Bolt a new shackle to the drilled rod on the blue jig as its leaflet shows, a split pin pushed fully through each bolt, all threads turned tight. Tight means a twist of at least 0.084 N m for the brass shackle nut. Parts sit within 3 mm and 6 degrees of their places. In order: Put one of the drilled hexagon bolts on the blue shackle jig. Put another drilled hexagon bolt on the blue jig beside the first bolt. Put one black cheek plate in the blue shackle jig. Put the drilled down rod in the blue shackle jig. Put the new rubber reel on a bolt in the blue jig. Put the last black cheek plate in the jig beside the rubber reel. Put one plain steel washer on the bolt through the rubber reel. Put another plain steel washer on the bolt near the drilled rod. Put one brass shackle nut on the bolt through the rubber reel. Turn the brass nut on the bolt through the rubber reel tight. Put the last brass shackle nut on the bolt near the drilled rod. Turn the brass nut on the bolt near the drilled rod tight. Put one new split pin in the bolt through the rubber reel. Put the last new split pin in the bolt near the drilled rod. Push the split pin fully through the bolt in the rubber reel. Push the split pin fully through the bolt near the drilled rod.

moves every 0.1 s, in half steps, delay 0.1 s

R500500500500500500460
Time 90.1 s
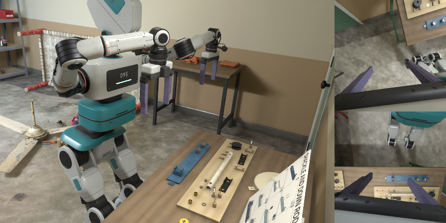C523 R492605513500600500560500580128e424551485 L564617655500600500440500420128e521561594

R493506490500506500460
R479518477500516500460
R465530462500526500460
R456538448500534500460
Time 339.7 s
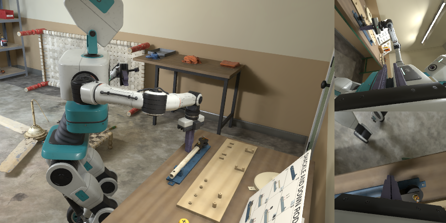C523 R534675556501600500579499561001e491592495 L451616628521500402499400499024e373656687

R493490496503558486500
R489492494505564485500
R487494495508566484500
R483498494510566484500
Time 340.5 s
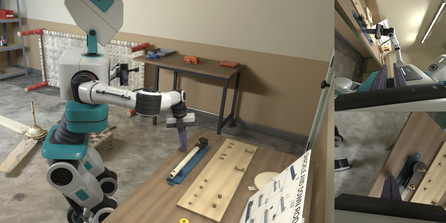C523 R529673554524597500593477473001e486591486 L451616628521500402499400499024e373656687

R498512499509530492500
R500508500505516498500
R500504500
hold
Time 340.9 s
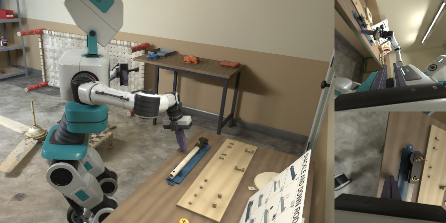C523 R529675554529596500585474454001e485592485 L451616628521500402499400499024e373656687

hold
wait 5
R500498500498500499513
hold
hold
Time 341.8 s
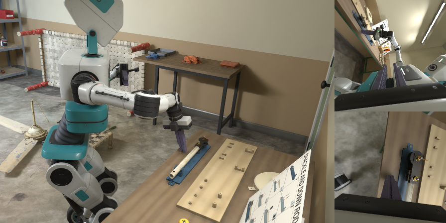C523 R529675554529596499585474454001e485592485 L451616628521500402499400499024e373656687

R500498500500500500515
R500492500
R500488500
R500486500
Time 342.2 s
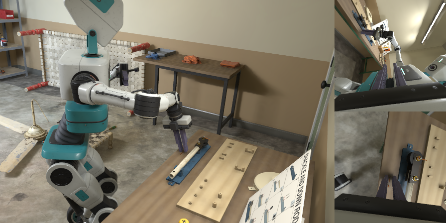C523 R529673554529596499585474454016e485591485 L451616628521500402499400500024e373656687

R500486500501500503500
R498484493501502511500
R493484485499502521500
R491484484500502525500
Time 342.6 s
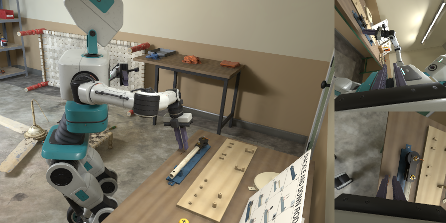C523 R528670553524597499586479453016e485590485 L450616628521500402499400500024e373656687

R491482484501502528500
R490482486500500525500
R492484487499500523500
R496490492499502515500
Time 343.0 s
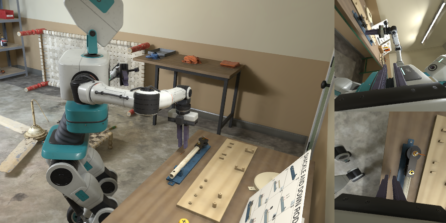C523 R526666549504600500588496453016e485589486 L451616628521500402499400499024e373656687

hold
hold
hold
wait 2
R500502500
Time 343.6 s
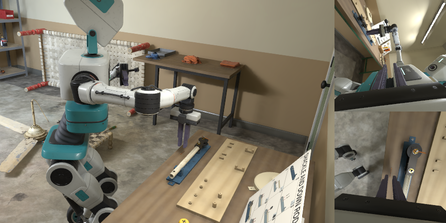C523 R526666549500600500588500452016e486589486 L451616628521500402499400499024e373656687

hold
hold
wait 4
R496510492500500500497
R493522485
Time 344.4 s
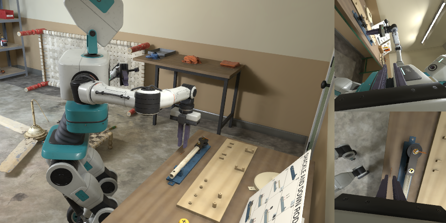C523 R526666549500600500588500452016e485589486 L451616628521500402499400499024e373656687

R493532485
R496534492
R499528497
R500520500
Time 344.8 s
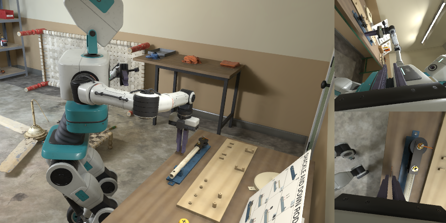C523 R524673546500600499588500452013e485592484 L451616628521500402499400499024e373656687

R503510499
R508502496
R510500497
R508500496
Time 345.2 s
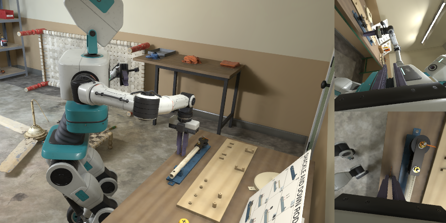C523 R525675545500600499588500452013e485593484 L451616628521500402499400499024e373656687

R508500496
R508500496
hold
R501498498500500500503
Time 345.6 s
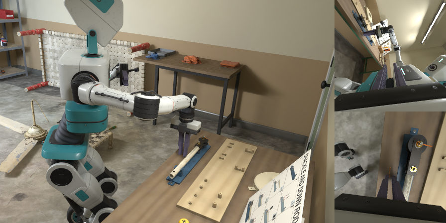C523 R527675545500600500588500452013e485593485 L451616628521500402499400499024e373656687

R496492499e496490494
R494488500e496488494
R491486501e496490494
R489486501
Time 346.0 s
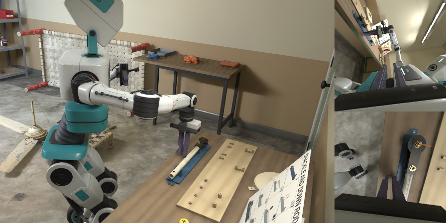C523 R526673545500600500588500452016e484591484 L450616628521500402499400499024e373656687

R494490500
hold
R500500500
hold
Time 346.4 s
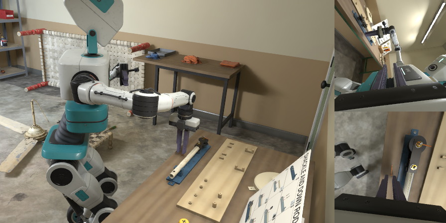C523 R525671545500600500588500452016e484590483 L451616628521500402499400500024e373656687

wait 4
R501512498502494501500
R503524497502490501500
R503526497
R501520498
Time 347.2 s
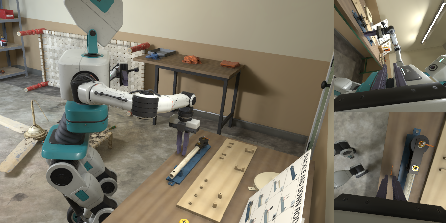C523 R525675544500600500590501456016e484592483 L451616628521500402499400499024e373656687

R500510500
hold
hold
R500504500500500500484
hold
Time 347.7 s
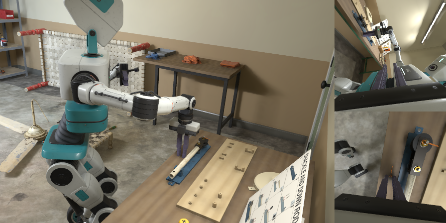C523 R525676544500600500590500456016e484593483 L450616628521500402499400499024e373656687

hold
hold
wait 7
R499492502
R499480504500502500500
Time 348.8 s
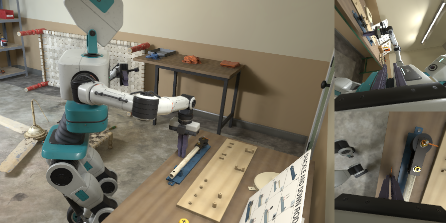C523 R525676544500600500590500456007e484593483 L450616628521500402499400500024e373656687

R501466509500514500500
R501462511500530500500
R502464518500550500500
R503466522500566500500
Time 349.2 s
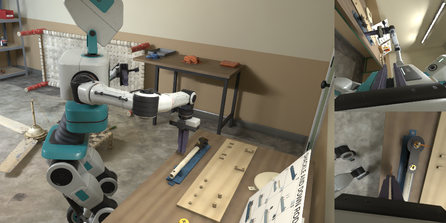C523 R525669546500600500581500442007e485590484 L451616628521500402499400500024e373656687

R502472524500574500500e509480518
R504476525500576500500
R505480527500576500500
R508482526500576500500
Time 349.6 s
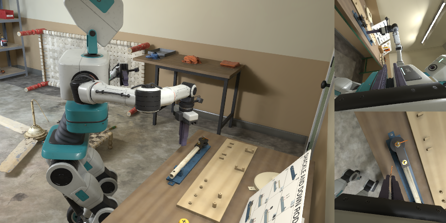C523 R526663552500600500538500407007e487586489 L450616628521500402499400500024e373656687

R509486524500576500500
R510490520500576500500
R511496517500576500500
R513498511500570500500e507490517
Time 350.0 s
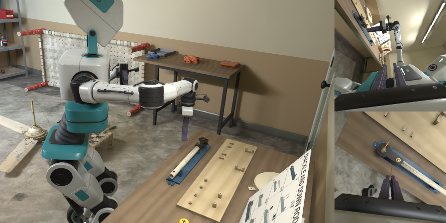C523 R528660557500600500481500402007e489585493 L451616628521500402499400499024e373656687

R515500505500548500500
R515500499500522500500
R510502497500508500500
hold
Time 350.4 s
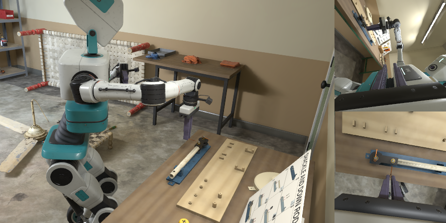C523 R531660557500600500452500412007e490584495 L451616628521500402499400499024e373656687

hold
hold
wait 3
R503500499
R505500498
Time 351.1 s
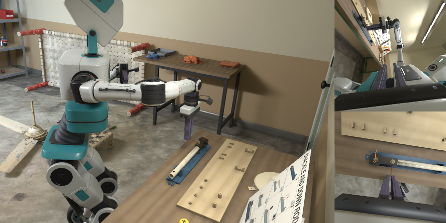C523 R532660557500600500452500412007e490584495 L451616628521500402499400500024e373656687

R508500496
R507500498
hold
hold
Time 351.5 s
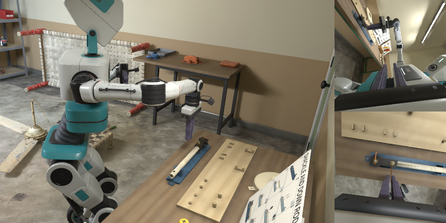C523 R533660557500600500452500412007e490584495 L451616628521500402499400499024e373656687

R501500498
hold
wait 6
R503502499
R505502498
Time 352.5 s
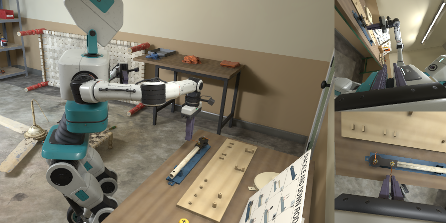C523 R533660556500600500452500412007e490584495 L450616628521500402499400499024e373656687

hold
R503500499
hold
hold
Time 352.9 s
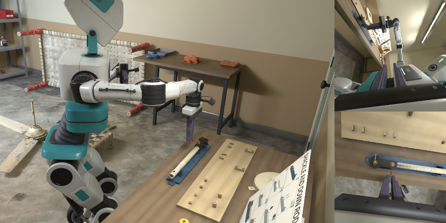C523 R534660556500600500452500412007e490584495 L451616628521500402499400499024e373656687

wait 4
R503500499
R505500498
R505500498
R505500498
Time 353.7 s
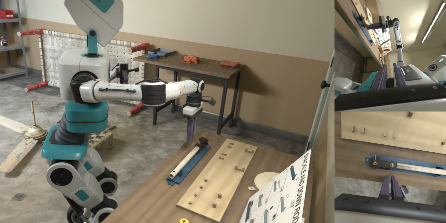C523 R535660556500600500452500412007e490584496 L451616628521500402499400499024e373656687

hold
hold
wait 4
R505500498
R508500494
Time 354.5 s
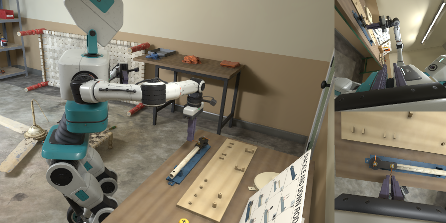C523 R535660555500600500452500412007e490585496 L451616628521500402499400499024e373656687

R510500495
R513500494
R513500494
R513500494
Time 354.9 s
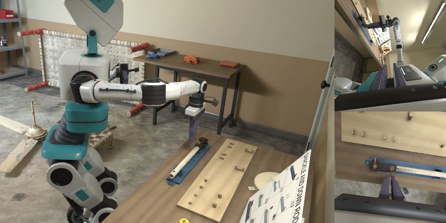C523 R538660554500600500452500412007e491585496 L451616628521500402499400499024e373656687

R510500495
R508500496
R508500496
R508500496
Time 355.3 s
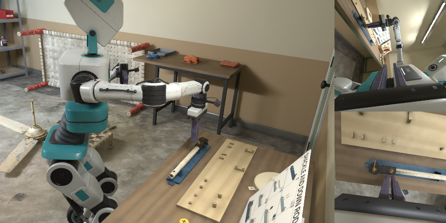C523 R540660553500600500452500412007e491585496 L451616628521500402499400499024e373656687

hold
hold
hold
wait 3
R503500499
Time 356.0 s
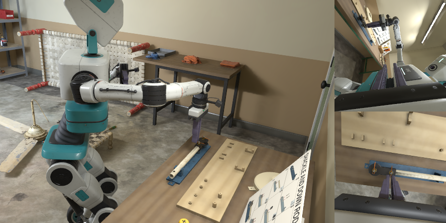C523 R541660553500600500452500412007e491585497 L451616628521500402499400499024e373656687

hold
hold
R500500500500500500512
hold
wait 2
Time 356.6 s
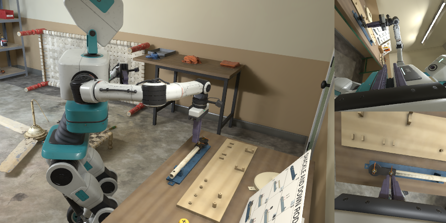C523 R541660552500600500452500412010e491585497 L451616628521500402499400499024e373656687

hold
hold
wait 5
R502486505
R507476511
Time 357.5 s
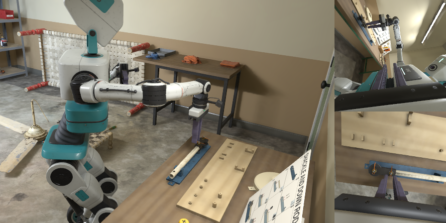C523 R541659553500600500452500412019e491585497 L451616628521500402499400499024e373656687

R512482525
R519494538
R523500544
R524502542
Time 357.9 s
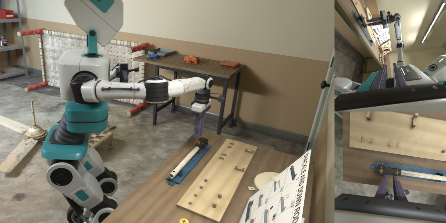C523 R545657560500600500452500412019e494584505 L451616628521500402499400499024e373656687

R520504534
R516506527
R509504516
hold
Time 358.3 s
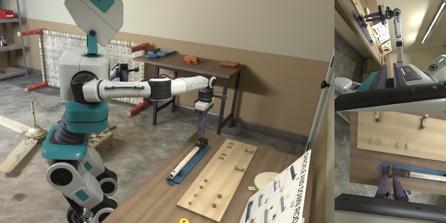C523 R549658566500600500452500412019e496586513 L451616628521500402499400499024e373656687

hold
hold
hold
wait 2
R500506500
